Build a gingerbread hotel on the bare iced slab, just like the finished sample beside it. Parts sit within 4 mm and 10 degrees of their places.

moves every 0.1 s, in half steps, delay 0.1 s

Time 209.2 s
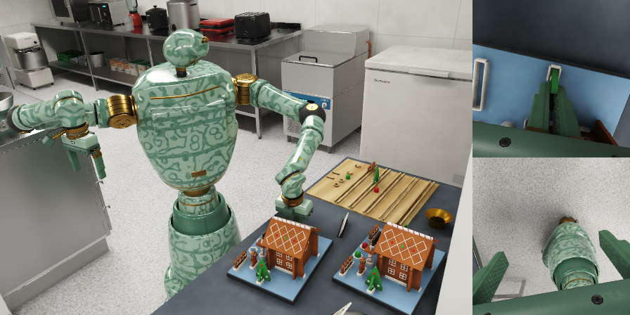C528 R377641507500600500416500554110e317605543 L534707505509599513583500445006e556631562

hold
hold
hold
hold
hold
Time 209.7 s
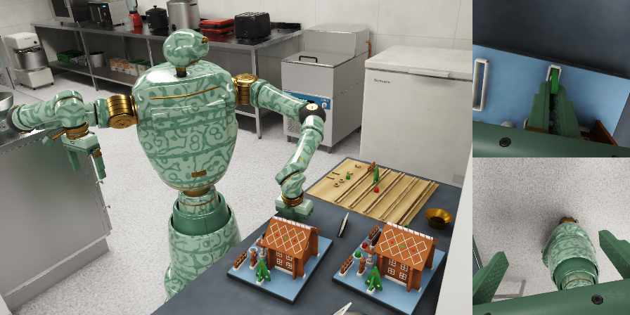C528 R377641507500600500416500554110e317605543 L534707505509599513583500445006e556631562

hold
L500502500
L500504500
L498506501
L499508503
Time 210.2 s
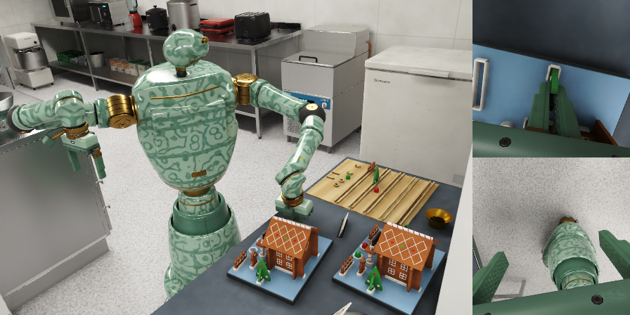C528 R377641507501600500416500554110e317605543 L534707505509599513583500445006e556631562

L500500500
hold
hold
hold
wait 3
L499498503
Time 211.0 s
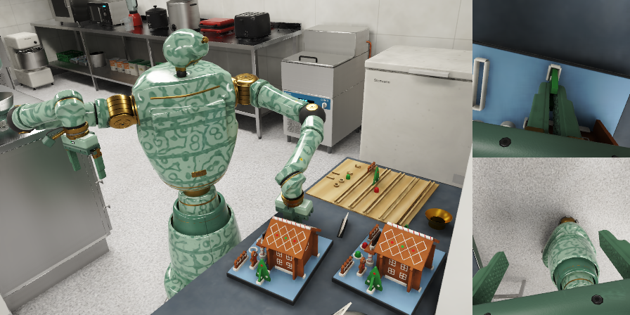C528 R377641507500600500416500554110e317605543 L534707505509599513583500445006e556631562

hold
L501502502
L501506502
hold
L501506502
hold
